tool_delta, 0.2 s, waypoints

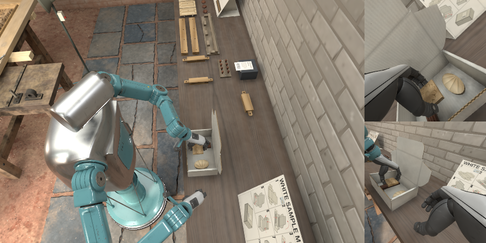R -21 1081 308, -16 90 41, 93 0 37, 40, tips 15 20 124, 21 74 126, 4 74 125. L 16 1141 573, 0 100 0, -100 0 -5, 51, tips 15 -12 124, 21 -78 125, 4 -78 125. Base. Camera 2058, -5 83 55, 100 6 0

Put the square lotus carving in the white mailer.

R500500500500500500501t500500500i500501500m500500500 L500498530500500500485t501483498i500511499m500506499 B500500500
